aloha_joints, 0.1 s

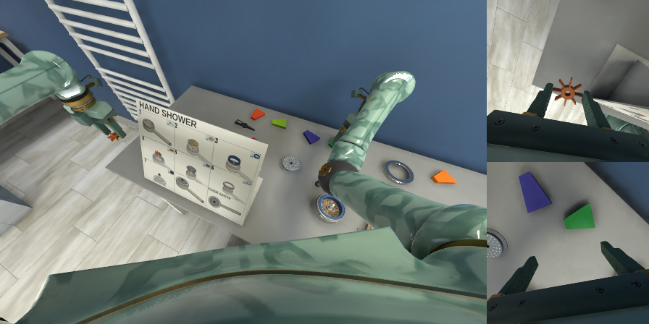R joints 45 1 40 85 88 155 52, 472 -451 921, 1 0 -100, 29 -96 1, 110. L joints 84 50 -83 71 116 -102 32, 554 385 974, 1 -1 -100, -35 -94 0, 51. Torso joints 372. Base. Camera 123 -9 1394, 52 -7 -85, -12 -99 0
[1.458, 0.867, -1.451, 1.234, 2.016, -1.786, 0.557, 0.47, 0.787, 0.022, 0.693, 1.490, 1.533, 2.709, 0.904, 1.00, 0.372, 0.000, 0.000, 0.000]

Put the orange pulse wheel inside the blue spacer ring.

[1.551, 0.889, -1.454, 1.296, 2.117, -1.915, 0.657, 0.44, 0.787, 0.022, 0.693, 1.490, 1.534, 2.709, 0.905, 1.00, 0.372, 0.000, 0.000, 0.000]
